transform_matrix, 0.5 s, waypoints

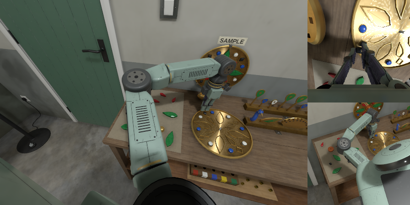R 756 -42 836, 0 1 -100, -88 -47 -1, 15. Base. Camera 231 34 1305, 65 29 -70, 41 -91 0
matrix: 0.474 -0.880 0.004 0.756 -0.880 -0.474 0.005 -0.042 -0.002 -0.006 -1.000 0.836; gripper: 0.015
base: 0.000 0.000 0.000

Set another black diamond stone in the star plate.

matrix: 0.245 -0.969 0.002 0.756 -0.969 -0.245 -0.003 -0.171 0.004 -0.001 -1.000 0.835; gripper: 0.009
